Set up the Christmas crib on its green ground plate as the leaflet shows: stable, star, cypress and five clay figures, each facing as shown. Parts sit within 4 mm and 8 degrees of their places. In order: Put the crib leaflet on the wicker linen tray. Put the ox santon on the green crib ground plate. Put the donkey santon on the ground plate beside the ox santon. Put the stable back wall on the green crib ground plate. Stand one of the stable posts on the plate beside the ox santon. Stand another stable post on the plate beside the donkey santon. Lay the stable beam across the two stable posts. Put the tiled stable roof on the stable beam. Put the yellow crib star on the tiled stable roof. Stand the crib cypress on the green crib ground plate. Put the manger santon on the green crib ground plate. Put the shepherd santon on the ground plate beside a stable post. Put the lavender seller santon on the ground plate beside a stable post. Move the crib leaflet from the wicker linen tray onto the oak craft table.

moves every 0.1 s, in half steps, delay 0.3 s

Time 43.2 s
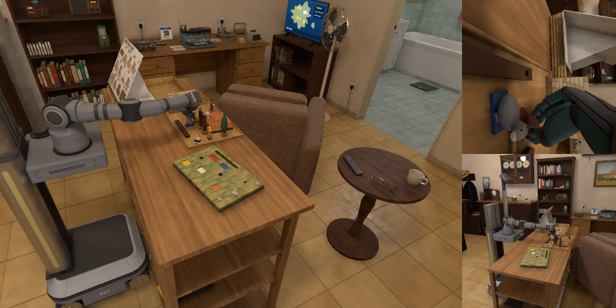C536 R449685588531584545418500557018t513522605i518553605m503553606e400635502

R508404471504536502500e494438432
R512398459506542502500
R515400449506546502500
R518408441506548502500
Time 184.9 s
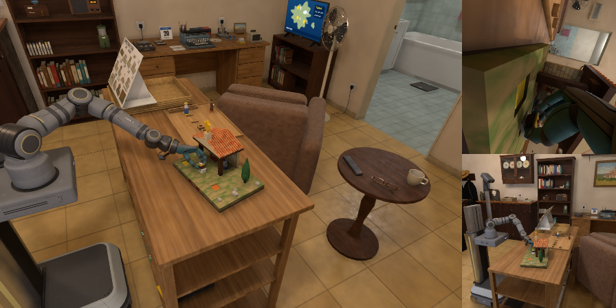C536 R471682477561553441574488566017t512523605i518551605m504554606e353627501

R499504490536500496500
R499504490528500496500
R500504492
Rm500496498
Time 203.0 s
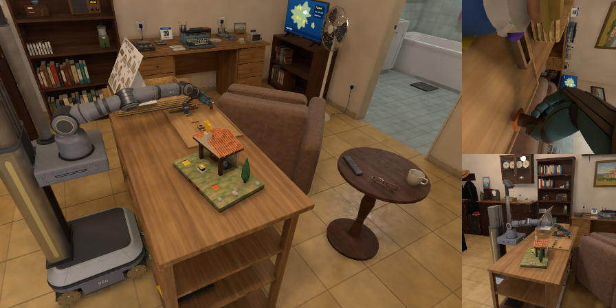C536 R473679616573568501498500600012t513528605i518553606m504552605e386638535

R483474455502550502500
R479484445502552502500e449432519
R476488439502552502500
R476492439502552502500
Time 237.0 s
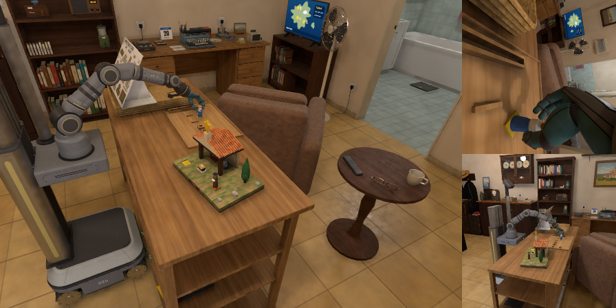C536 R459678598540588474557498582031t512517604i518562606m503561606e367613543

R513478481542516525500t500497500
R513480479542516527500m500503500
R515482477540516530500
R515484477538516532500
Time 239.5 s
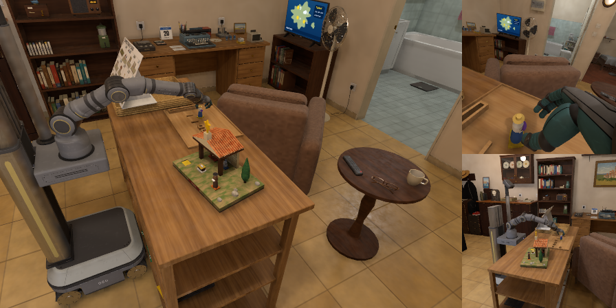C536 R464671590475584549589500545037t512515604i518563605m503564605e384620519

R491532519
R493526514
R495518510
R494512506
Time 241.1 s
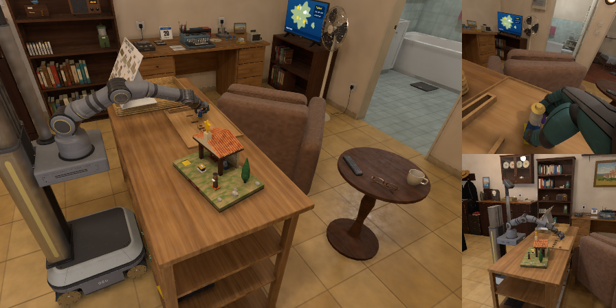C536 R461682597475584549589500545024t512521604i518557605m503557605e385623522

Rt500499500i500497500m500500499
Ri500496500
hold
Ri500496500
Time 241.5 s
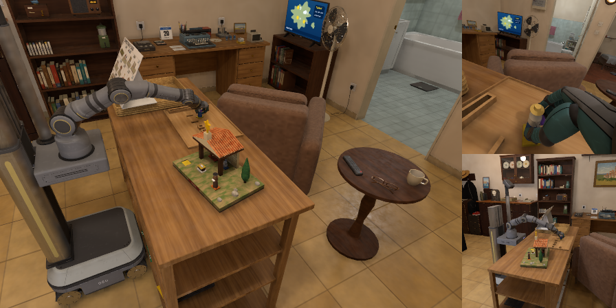C536 R461682597475584549589500545018t513523605i518554605m503552606e385623522

Ri500496500
Rt500505499i499499499
Rm500499500
Rt501506499i500499499
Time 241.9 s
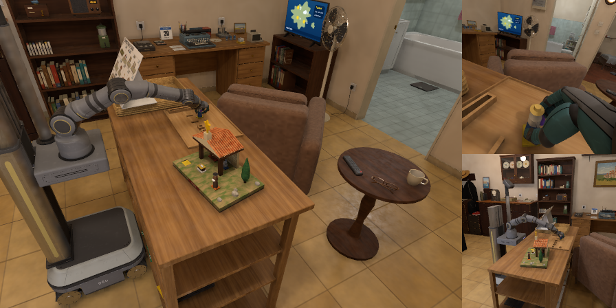C536 R461682597475584549589500545018t513522605i518551605m503553605e385623522

hold
hold
R500488498500502500500t500503500
R500474496502504500500m500498499
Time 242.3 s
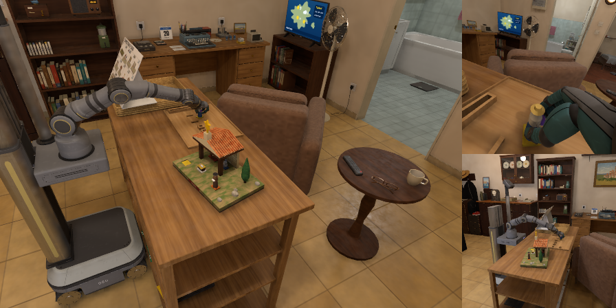C536 R461682597475584549589500545016t513524604i518551605m503553605e385623522

R499460482502510500500
R496452464502518500500
R492452436504528500500t500504499i499497500
R488458411504538500500
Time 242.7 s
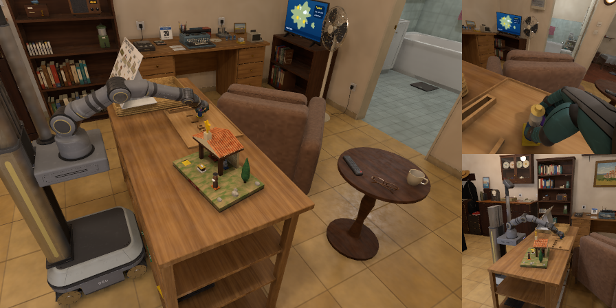C536 R461680596476584549590500544016t513523605i518551605m503553605e384622521

R485470395506544500500
R483480385506548500500
R483490383506550500500
R483494387504550500500
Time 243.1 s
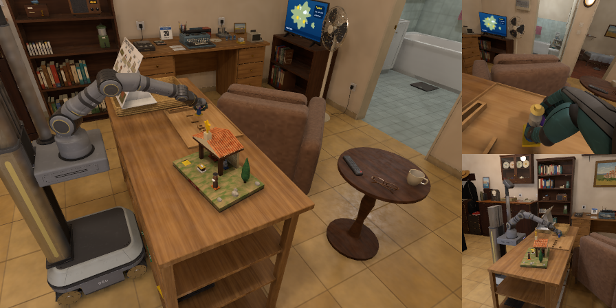C536 R460673587484582554596499529016t513524605i518551606m503553605e379613516

R485498389504550500500
R485498393504550500500
R485500395506550500500
R486500399506550498500
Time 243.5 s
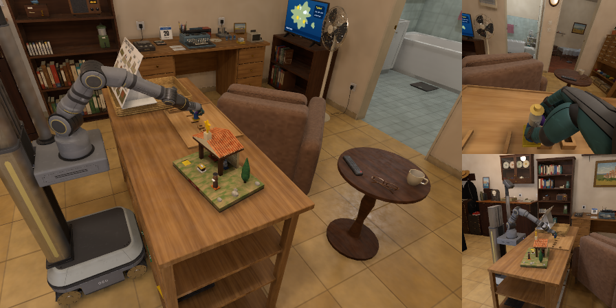C536 R458671569500581559600498503016t512523605i517551606m503553605e369602508

R484500399504550498500
R484500401504550498500
R484500401504550498500
R486500401504552498500
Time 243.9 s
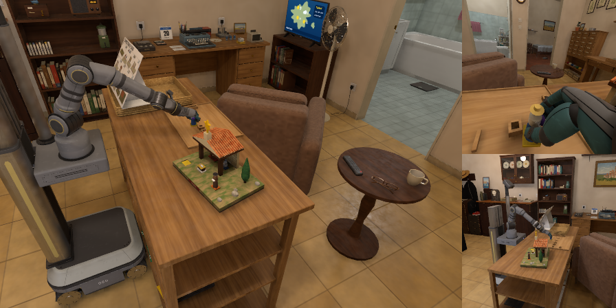C536 R456670553518578560597497475016t512523605i517551606m503553605e360596504

R486500401504552496500
R486500403504552496500
R486500401504550496500
R486500401502550496500
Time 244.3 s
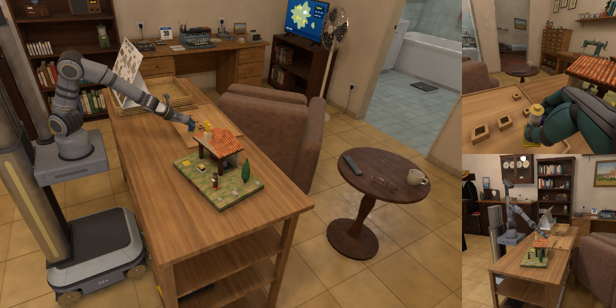C536 R454670537535577554586497449016t512523605i517551606m503553605e353593505

R486500399502550496500
R486502399502550496500
R488500397502552496500
R487502393502552494500
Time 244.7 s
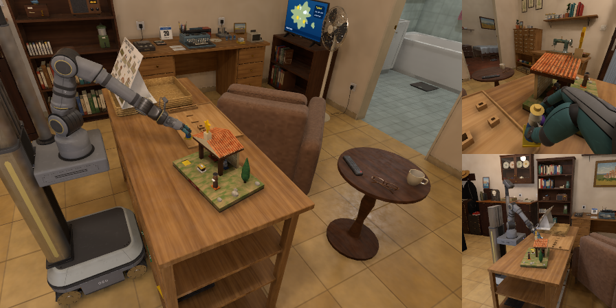C536 R452670521550574544569496428016t512523605i517551606m503553605e348591507

R489502390502550494500
R493506390500548494500
R500510398500544496500
R509516411500538496500
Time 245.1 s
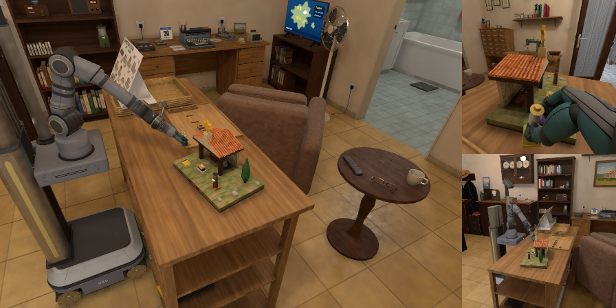C536 R451670504563572529546495412016t512523605i517551606m503553605e347590507

R518522441500530498500
R524524468500522498500
R519518489500514498500
R512510497
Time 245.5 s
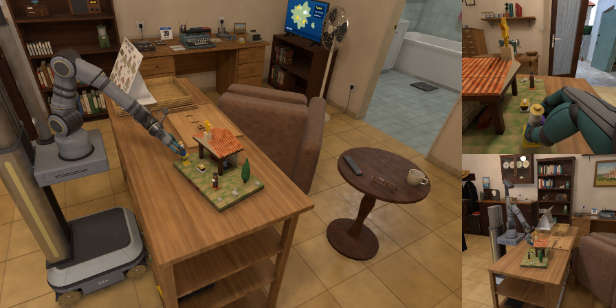C536 R451672488570570514525495403016t512523605i517551606m503553605e349591505

hold
Rt499505499i500497499m500499501
hold
hold
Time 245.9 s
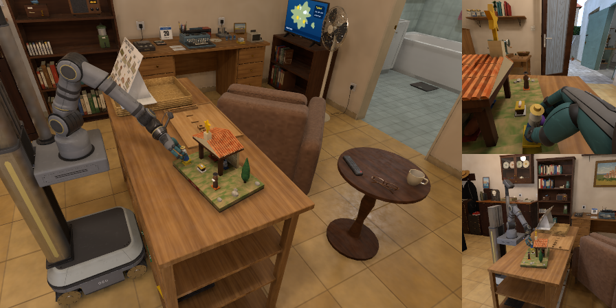C536 R454674485571570509517495402016t512523605i517551606m503553605e355594503

R500504504496498500500
R500508506494496498500
R500512506
R500514502t502504499m501498499
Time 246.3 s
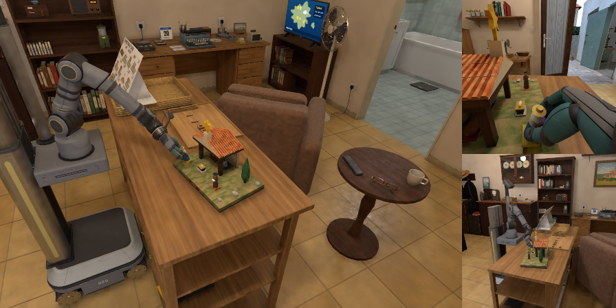C536 R454674485571570508517495402016t511524605i518550605m503553606e355594503

hold
R500506500
R494502502
R490500503500500502500
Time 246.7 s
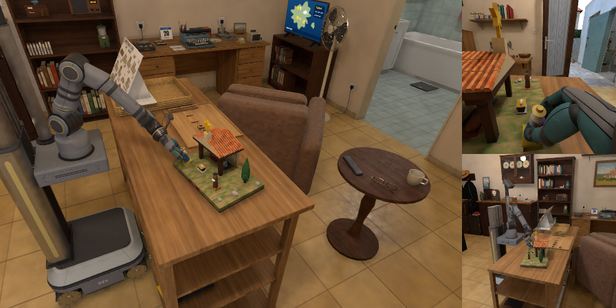C536 R454676486571570508518492402016t512524605i518550605m503553606e356594503

R496500500501500512500
R504502500501500524500
R514504497504500534500
R516504499504500536500
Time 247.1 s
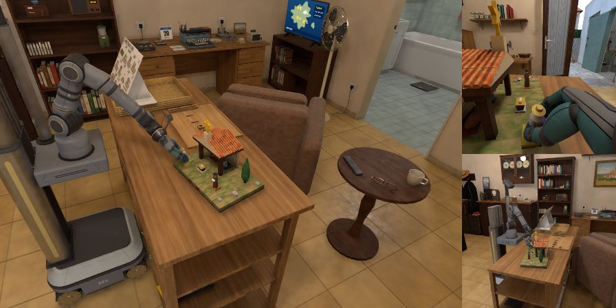C536 R453677486571570508519492402016t512523605i518550605m504553606e356594503

R514504499504500528500
R510504501
R506502502
hold
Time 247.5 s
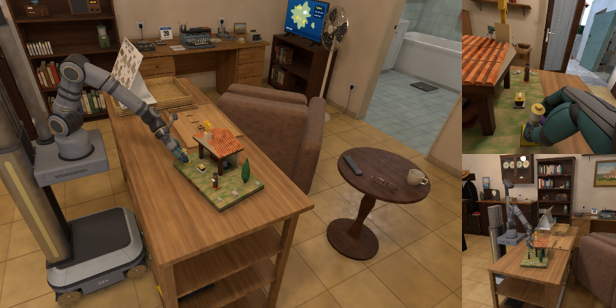C536 R454678486559581509519497402016t513524605i518551605m504553605e357595503

hold
hold
hold
Rt500502500i500499500m500499500
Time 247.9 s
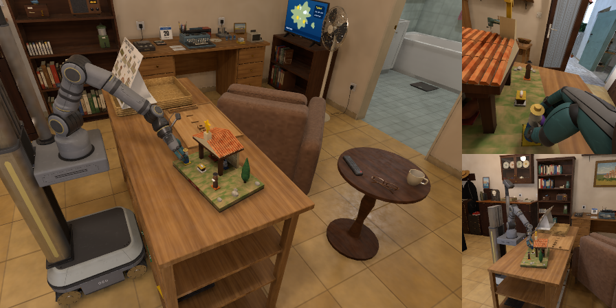C536 R455678486555583509519498402017t513523605i518551606m504553605e358595503

Rt501500500i500500501m500499500
Rt500499500i500501500m500501500
Rt500498500i500502500m500502500
Rt500498500i500503499m500503500
Rt500497500i500503500m500503500
Rt500495500i500509500m500507500
Rt500497500
Rm500504500
Ri500502500
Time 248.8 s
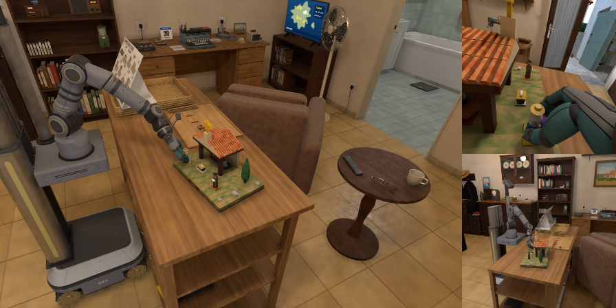C536 R455678486555583509519498402023t513520605i518554606m504556605e358595503

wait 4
R492486498t500498500i500502500m500502500
R480468497
R464442498t500493500i500507500m500507500
R450422501t500492500i500508500m500508500
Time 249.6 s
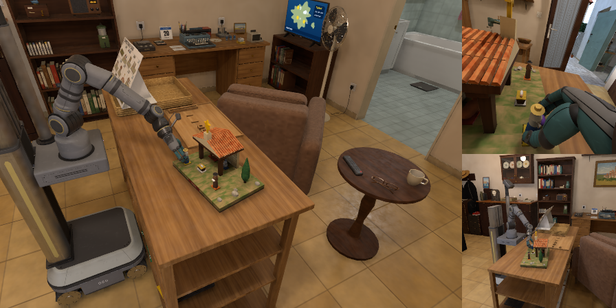C536 R455678486555583509519498402031t513517605i518561606m504561605e358595503

R441404518
R438394538
R444394564
R451402583
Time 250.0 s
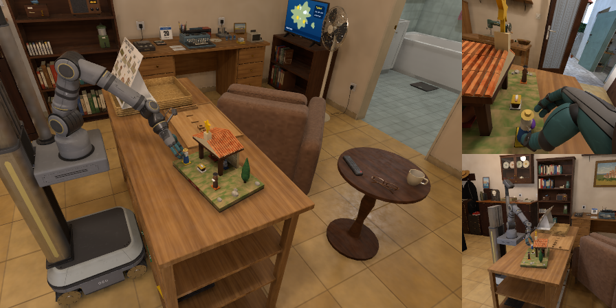C536 R450671486555583509519498402043t512512605i518567606m504567606e351592504

R462418597
R472434598
R481450589
R486462573
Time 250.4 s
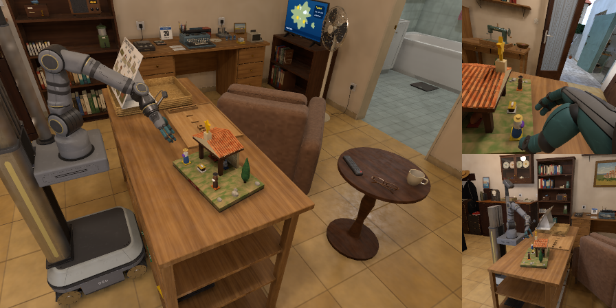C536 R441654493555583509519498402049t512509605i518570606m504570606e336588510

R493476549
hold
hold
hold
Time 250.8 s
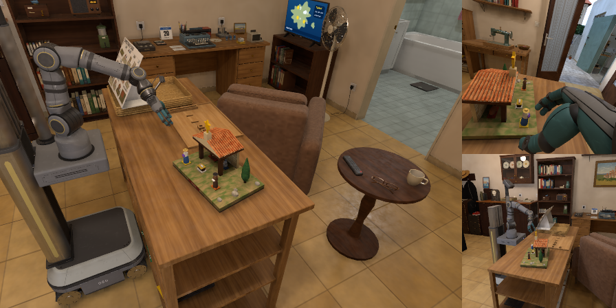C536 R437645507555583509519498402049t512509605i518570606m504570606e330588512

hold
hold
R502500502
R506496508504498496500
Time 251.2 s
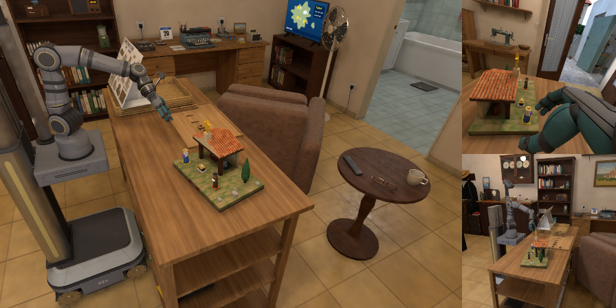C536 R437644511555583509519498402049t512509605i518570606m504570606e330588513

R513490519509496487500
R522482535517492477500
R529472554524486468500
R535460574534482460500
R534448598543476453500
R529436620555468449500
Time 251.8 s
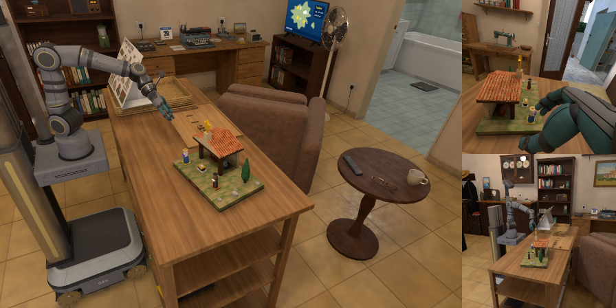C536 R438642514559580513521501402049t512509605i518570606m504570606e330588513

R519422643567460448500
R500412664575450451500
R477400682581438457500e466502498
R450388697580422465500e472502494
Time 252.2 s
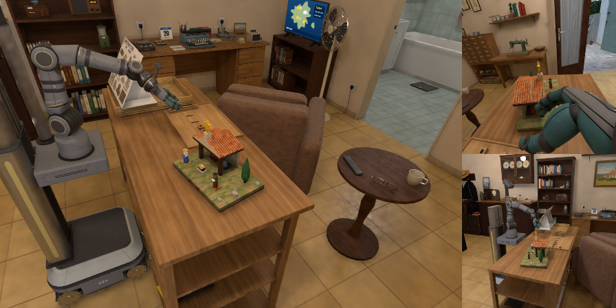C536 R444634528573559536534514407049t512509605i518570606m504570606e327588513

R421380707567402474500e479500489
R393378709541384475500
R377392688504374472500
R377422652468378464500
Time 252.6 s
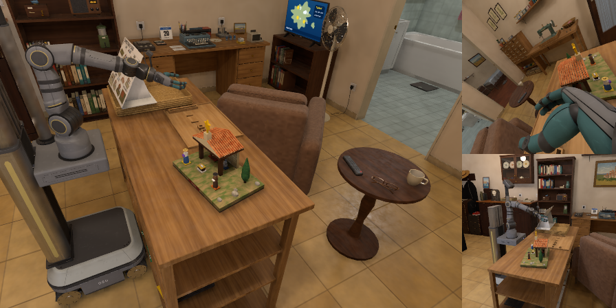C536 R443618557566518573565536433049t512509605i518571606m504570606e322588514

R394460607439390456500
R420498561423404449500
R447526523413416447500
R471546490407428450500
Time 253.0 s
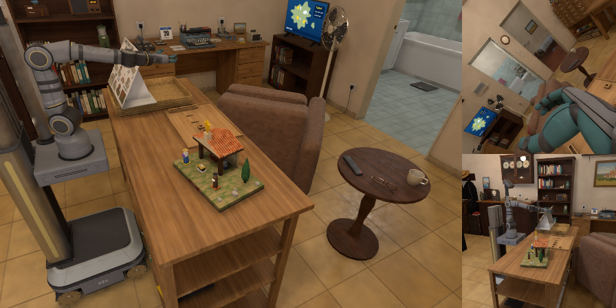C536 R424600589511502599595528489050t512508605i518571606m504570606e322588512

R494558462405440454500
R512562439405450458500
R527558424406460464500e551508515
R537548414410470470500
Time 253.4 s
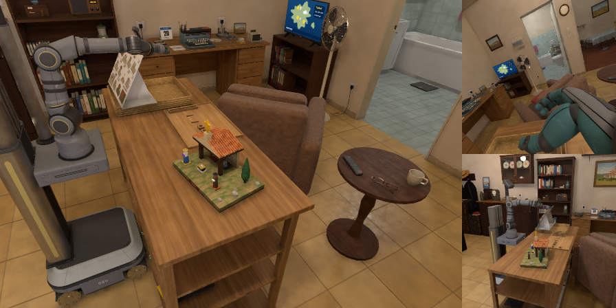C536 R411603596471547583595506530050t512508605i518571606m504570606e330587513

R538538409414478475500
R540528409421486479500
R537516416433492482500
R532506428443496485500
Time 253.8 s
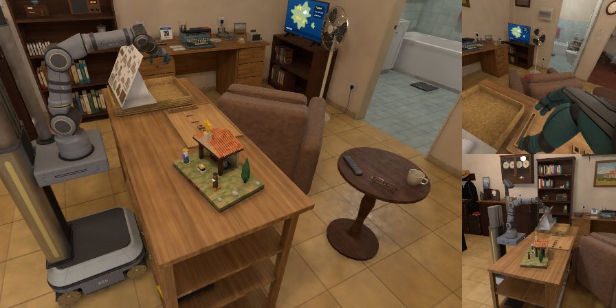C536 R413613585469585542587507549050t512508605i518571606m504570606e338588514

R526500440455500489500
R519498457467500492500
R512498473480500495500
hold
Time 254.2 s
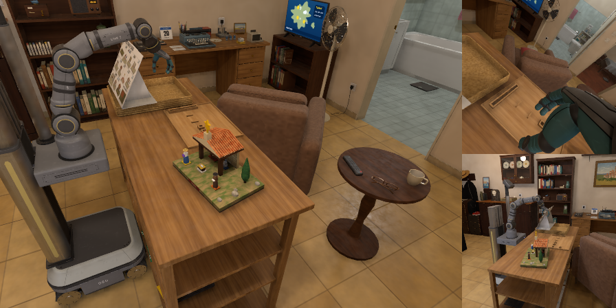C536 R419617570477597504585518550050t512508605i518571606m504570606e343590517

hold
hold
hold
hold
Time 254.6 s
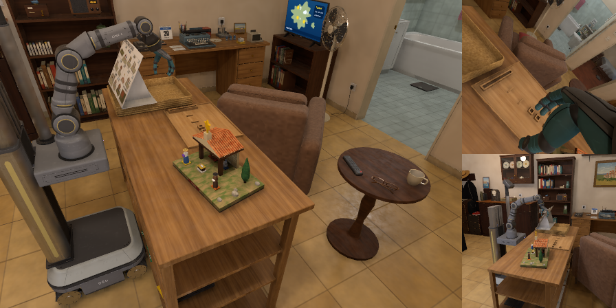C536 R422617564480597490585522547050t512508605i518571606m504570606e345590518

R502492498e498492504
R502478498e498478504
R500458500e500462502
R500442500e502452502
R500436500e504446502
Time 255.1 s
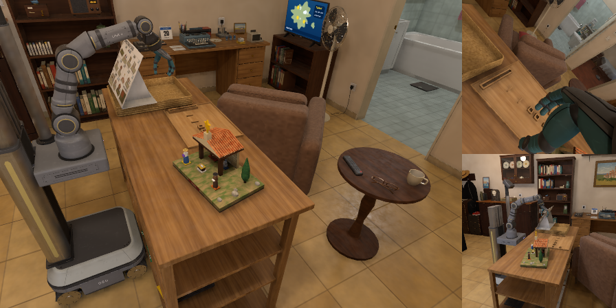C536 R422616564480597489585522547050t512508605i518571606m504570606e345590518

R500436500e502444502
R502438500e502444502
R502446500e500442500
R502460500e496446498
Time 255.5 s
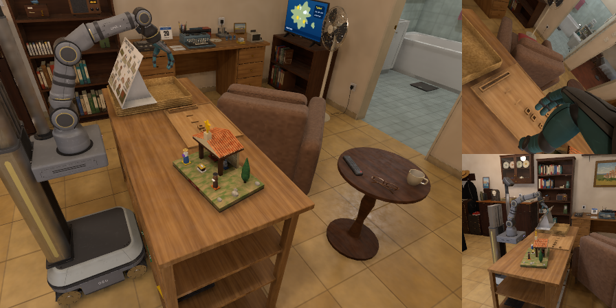C536 R422608564480597489585522547050t512508605i518571606m504570606e345584519

hold
hold
hold
R502498498
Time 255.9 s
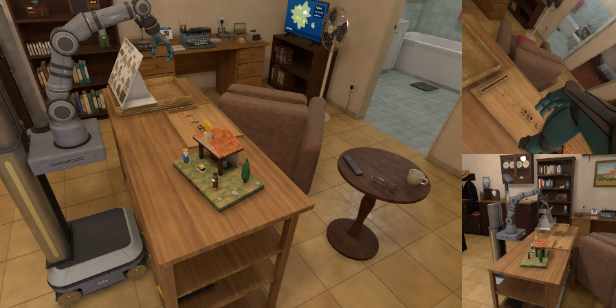C536 R422600564480597489585522547050t512508605i518571606m504570606e345575519

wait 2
B500503500
B499513500
B498527500
B497540500
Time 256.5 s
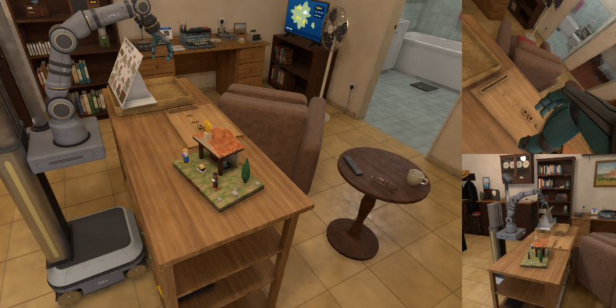C536 R422599564480597489585522547050t512508605i518571606m504570606e345572518

R496500506 B496550500
B495557500
B495560500
B495560500
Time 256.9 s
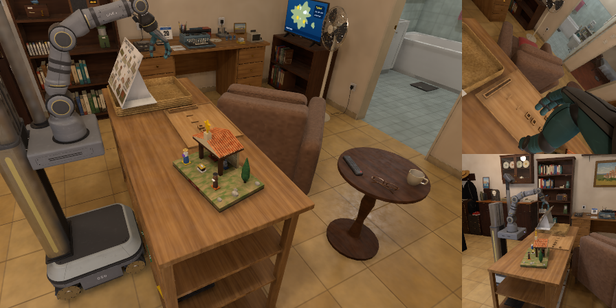C536 R417599572480597489585522547050t512508605i518571606m504570606e340572527

B496557500
B496550499
B497539499
B498527500
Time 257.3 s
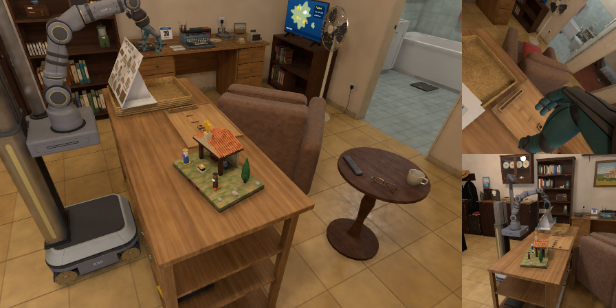C536 R403599594480597489585522547050t512508605i518571606m504570606e326572549

B499513500
hold
hold
hold
